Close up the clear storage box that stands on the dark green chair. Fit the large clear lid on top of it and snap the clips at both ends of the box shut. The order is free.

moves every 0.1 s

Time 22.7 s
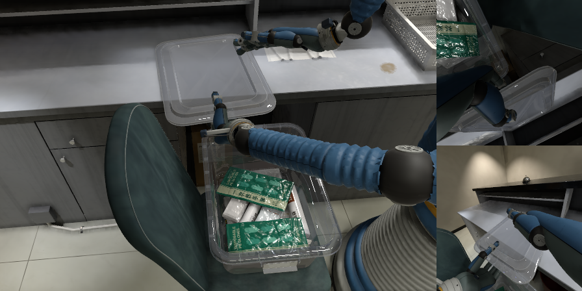C546 R536666491442576469447494585032t592665619i546724661m507722682r470731655e628519487 L499698494476485596504401485032t527456698i537399699m507397699r478404694e594630358

R501498499500500500500 Lt500496500i500504500m500504500r500505500
Lt500496500i500504500m500504500r500505500
Lt500495500i500504500m500504500r500505500
L502498498t500495500i500504500m500504500r500505500
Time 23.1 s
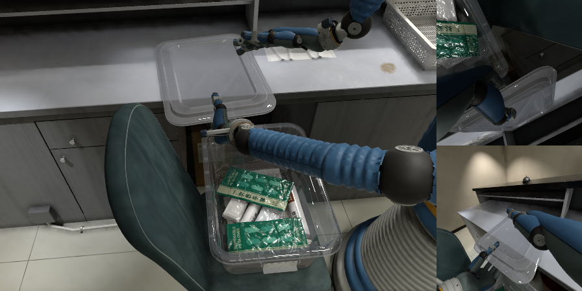C546 R536666491442576469447494585032t592665619i546724661m507722682r470731655e628519487 L499699494476485596504401485020t527450698i536405699m508403699r478410694e594630358

Lt500495500i500504500m500504500r500500499
L502498498t499496500i500504500m500504500r500499499
Lt499496500i500504500m500504500
Lt500496500i500505500m499504500
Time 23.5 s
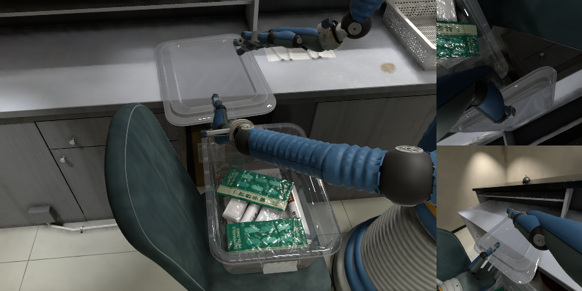C546 R536666491442576469447494585032t592665619i546724661m507722682r470731655e628519487 L499699493476485596504401485011t526445698i536409700m508408699r478409693e594630358

Lt500495500i501500500m499504501
Lt500495500m500504501
Ri500507492 Lt500499500m501500500
Rt511493503i499501499m500499501 Lt500498499i500505499m500501499
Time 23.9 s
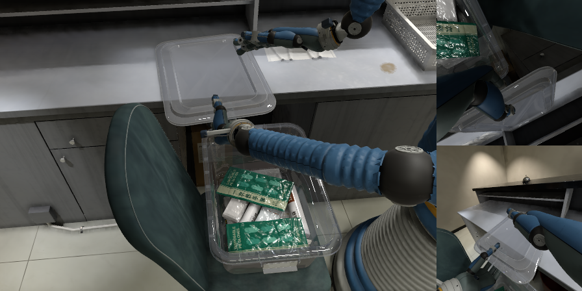C546 R536666491442576469447494585033t593665619i546727658m507722682r470731655e628519487 L499699493476485596504401486007t526442698i537409700m507409700r478409693e594630358

Rt533459526i496482517m500487507r501493507 Li499504499
Rt527412555i493464530m500472513r504475522 Lt500497499i499504499m500502499
Rt481372572i493454532m500457514r506465528
Rt409359553i495468519m500465511r507448529
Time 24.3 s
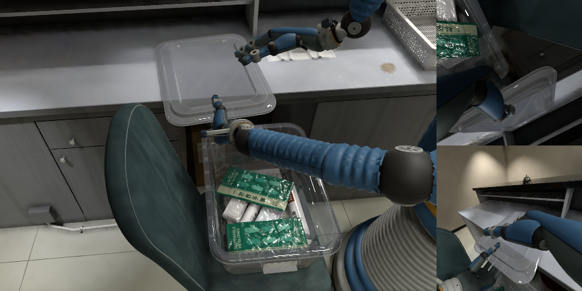C546 R536666491443576469447494584101t608558687i539686690m507685697r475701680e629519487 L499699493476485596504401486006t526441698i537410700m507409700r478410693e594630358

Rt412402524i497481510m500477505
Rt447453502i499487506m500489502r502476508
Rt483483496
Rt491494498i500494502r500498501
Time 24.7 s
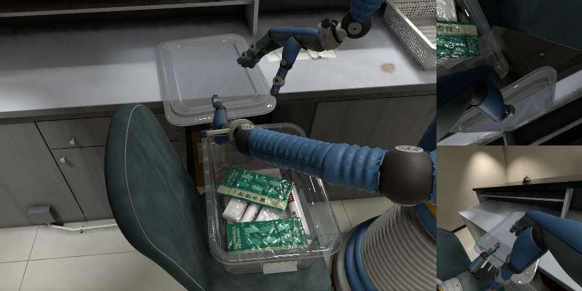C546 R536666491442576469447494584154t533484697i537668698m507668700r478669693e629519487 L499699493476485596504401486006t526441698i537410700m507409700r478410693e594630358

Lt501493498i500506499m500503499
Lt502480494i500512496m500507497r500502499
Lt504469488i499519493m501510495r500504499
Lt504468487i499519492
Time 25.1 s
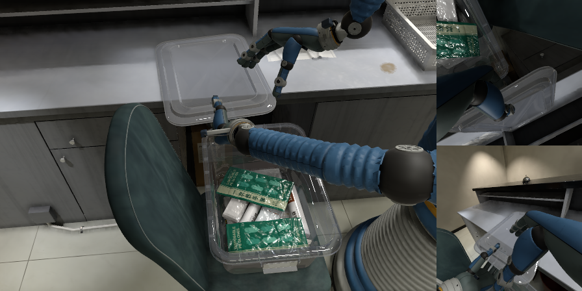C546 R536666491442576469447494585154t527482696i537667698m507668700r478669694e628519487 L499699493476486596503401486003t527439697i537411700m507410699r478411693e594630358

Lt504469488i499520492m501510495
Lt503472489r501504499
hold
hold
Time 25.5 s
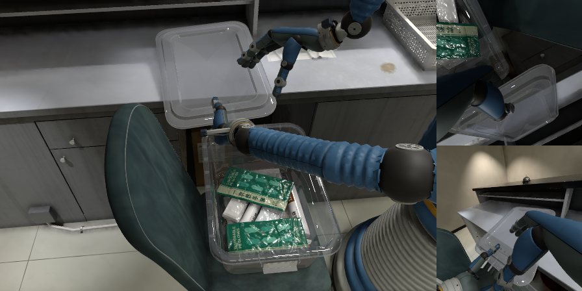C546 R536666491442576469447494585154t527482696i537667698m507668700r478669694e628519487 L499699493476487596503401487000t527435696i537412700m508412698r478412693e594629358

hold
hold
hold
hold
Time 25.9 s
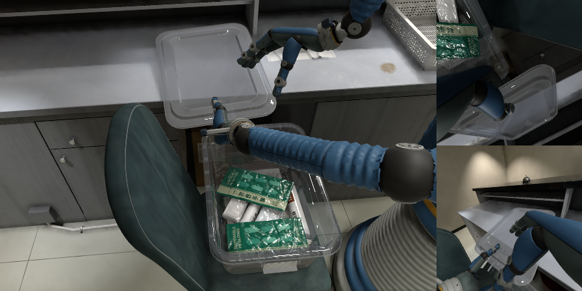C546 R536666491442576469447494585154t527482696i537667698m507668700r478669694e628519487 L499699493476487596503401487000t527435696i537411700m508412698r479412693e594629358

hold
hold
hold
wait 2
Lt502475490i499521492r500504498
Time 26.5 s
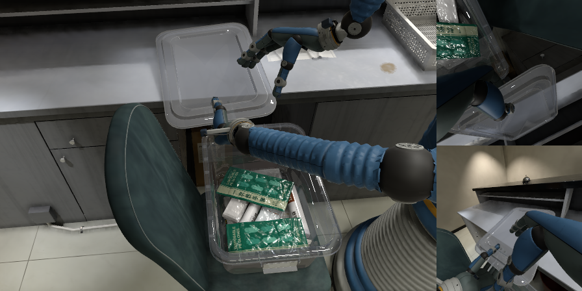C546 R536666491442576469447494585154t527482696i537667698m507668700r478669694e628519487 L499699493476487596503401487000t527435696i537412700m508412698r479412693e594629358

hold
hold
hold
R498494498496506503500 L504484500502500503500
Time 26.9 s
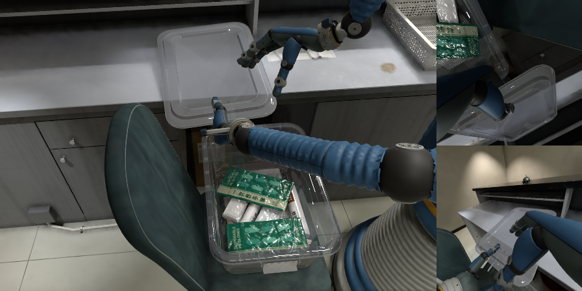C546 R536666491442576469447494585154t527482696i537667698m507668700r478669694e628519487 L499699493476487596503401487000t527435696i536412700m508412698r478413692e594629358

R495490496492511507500 L507473499502500505500
R492487494489516510500 L513468488503501506500
R491487494488518511500 L519471474503502505500
R490487493488518511500 L525480456503503503500
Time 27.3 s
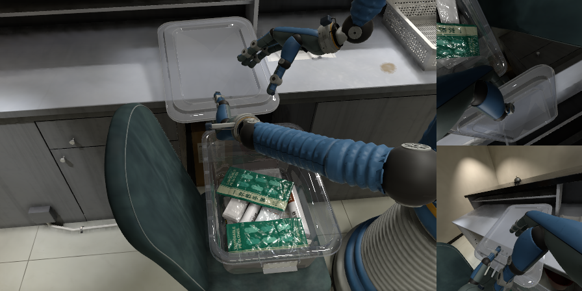C546 R533662490432568471460499592154t527482696i537667698m507668700r478669694e627520485 L502692491476486596509401487000t527435696i536412700m508412698r478413692e592622350

R490488493488517510500 L529485445503504501500
R493490495491512508500 L531488438503505500500
L532490436504506500500
L532492435504506500500
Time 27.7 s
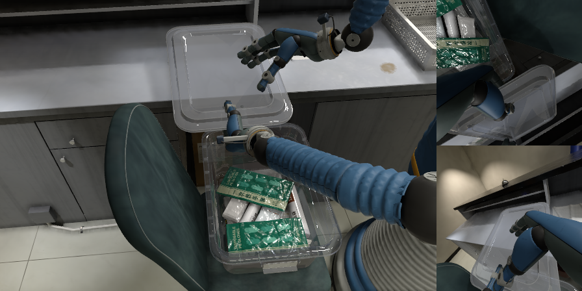C546 R530659489422558476475506597154t527482696i537667698m507668700r478669694e624521483 L511688473478486597509401487000t527435696i536412700m508412698r478413692e591615327

L530492435504506501500t501476491m500508497
R501498499 L528493434503505501500e514509430
L525494433503505500500
L523496431502504500500
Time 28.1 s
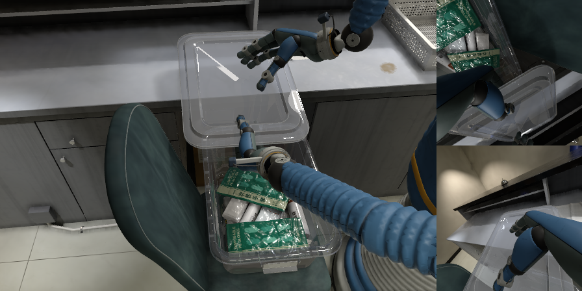C546 R529659489422557476475507597154t527482696i537667698m507668700r478669694e624522484 L521687452482485597509401487000t527436696i536412700m507412698r478413692e595612305

L521497430502504500500
L520498430501504500500
L519498429
L518499429501503500500
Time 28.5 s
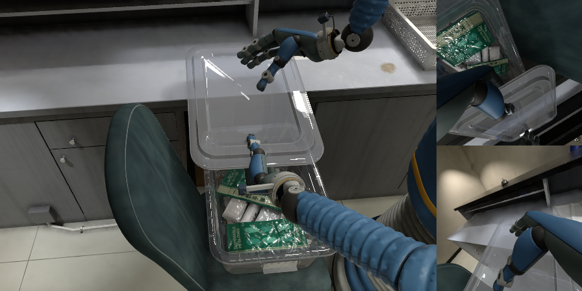C546 R529659488422557475475507596154t527482696i537667698m507668700r478669694e624522484 L527687431484487598508401488000t527436696i536412700m507412698r478413692e602609286

L517499429501503500500
L517499429e531505449
L517500429501503500500e531505453
L517500428e533505454
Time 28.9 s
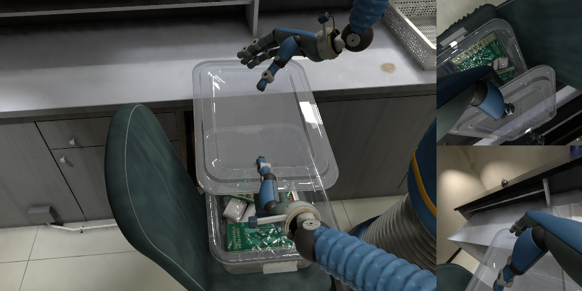C546 R529659488422557475475507596154t527482696i537667698m507668700r478669694e624522484 L533687409486488598508401489000t527436696i536412700m507412698r478413692e612606270

L517500429500502500500e533502458
L516501434499502499500e530497465
L514502444496502499500e523492475
L510505461490502498500
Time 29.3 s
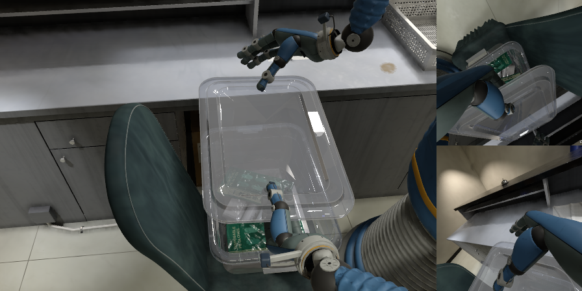C546 R529659488422557476475507596154t527482696i537667698m507668700r478669694e624522484 L538688387487492599507401493000t527436696i536412700m507412698r478413692e622602259

L506507477486502498500
L503506490488501499500
hold
Lt500475491i500521491r500502499
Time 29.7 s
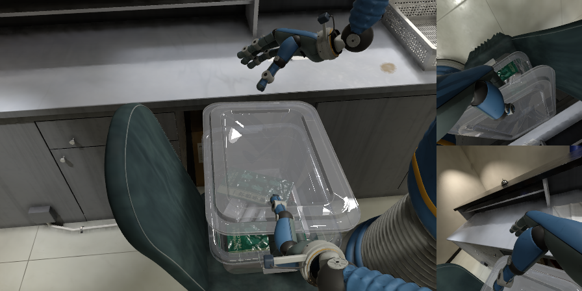C546 R529659488422558476475506597154t527482696i537667698m507668700r478669694e623522484 L539691381488506599506400506000t527436696i536412700m507412698r478413692e622590261

hold
hold
hold
L501498500503501500500
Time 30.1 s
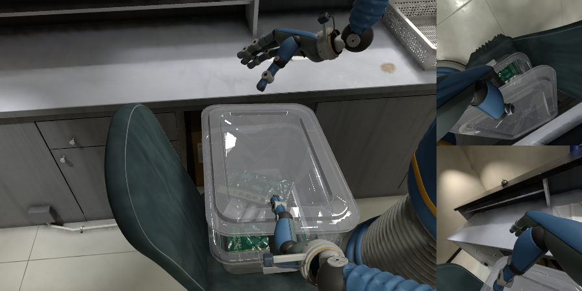C546 R529659488422558476475506597154t527482696i537667698m507668700r478669694e624522484 L539691381488507599506400508000t526437697i536413699m507412698r478413692e622589262

hold
hold
L501497500503500500500
hold
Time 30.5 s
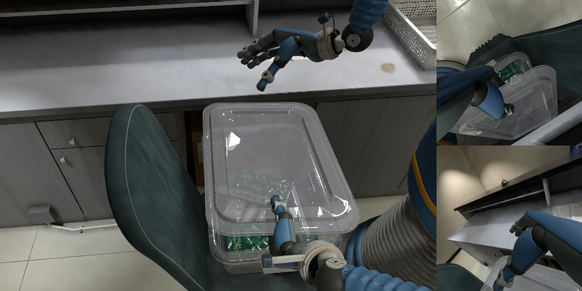C546 R529659488422558476475506597154t527482696i537667698m507668700r478669694e624522484 L539691381489506599506400507000t526437697i536413699m507413698r478413692e622590262

R501499501 L501498501
hold
hold
hold
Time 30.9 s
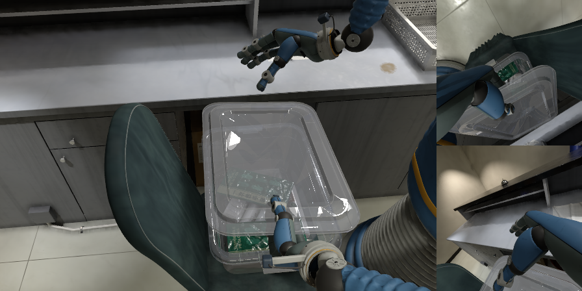C546 R529659488422558476475506597154t527482696i537667698m507668700r478669694e623522484 L539691381488505599506400506000t526437697i536413699m507413698r478413692e622591261

hold
hold
hold
hold
hold
hold
hold
hold
hold
hold
hold
Lt501475490m500506497
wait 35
Lt501476491i500521491m501505498
hold
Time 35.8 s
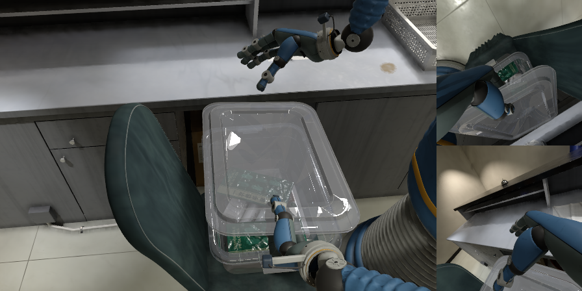C546 R529659488422558476475506597154t527482696i537667698m507668700r478669694e623522484 L539691381488505599506400506000t526436697i536413699m507412698r478413692e622591261

hold
hold
Li499519492m500506498
hold
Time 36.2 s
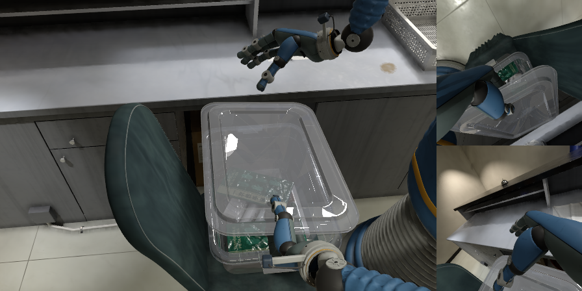C546 R529659488422558476475506597154t527482696i537667698m507668700r478669694e623522484 L539691381488505599506400506000t526437697i538413699m507412699r478412693e622591261

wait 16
Lt502476491r501504498
hold
hold
hold
hold
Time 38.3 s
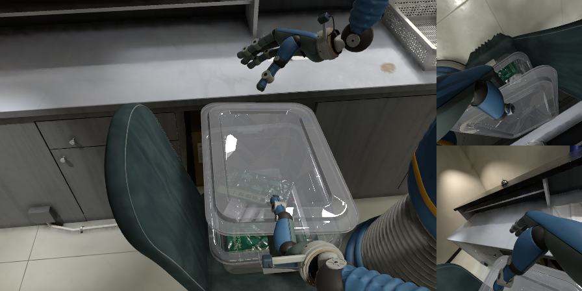C546 R529659488422558476475506597154t527482696i537667698m507668700r478669694e623522484 L539691381488506599506400506000t527437697i538413699m507412699r478412692e622591261

R503520490499505501500e475520479 L501506504501499499500
R505541480499509502500e453539461 L500515508499498498500
R506560470498513502500e438557446 L500523512497498497500
R506568467498515503500 L499525512496498497500
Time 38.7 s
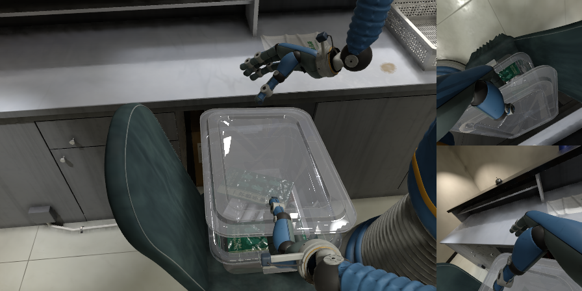C546 R530671483419556483484507598154t527482696i537667698m507668700r478669694e614530475 L539697383487509599504400509000t526437697i538413699m507412699r478412692e619591264

R506568470498514503500 L499523511496498497500
R506567478497511503500 L501521509497498497500
R503564491498507503500 L501517506498498498500
R499562504497503503500 L501514503499499499500
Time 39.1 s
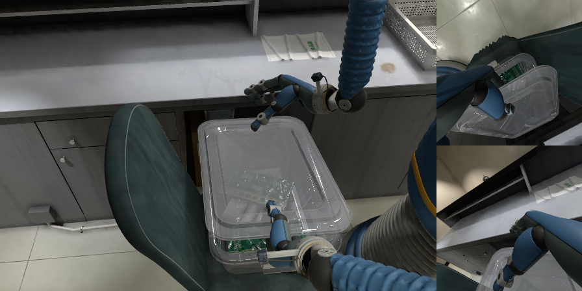C546 R531692477415553493497508600154t527482696i537667698m507668700r478669694e597551461 L538704386485514598501401514000t526437697i538413699m507412699r478412692e615590270

R496560513498501503500 L501511499499500500500
R495557518498500504500 L501508496
R497552517 L502504494
R498543515 L502501492501500500500
